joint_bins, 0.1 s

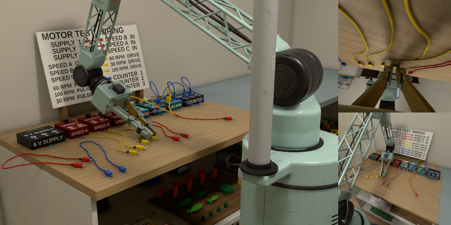R joints -10 54 102 -1 82 0, 522 80 26, -83 -15 -53, 18 -98 0, 12. Torso joints 47. Camera -522 988 489, 69 -67 -27, -70 -71 -2

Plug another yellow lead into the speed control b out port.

128 126 129 128 127 127 0 128
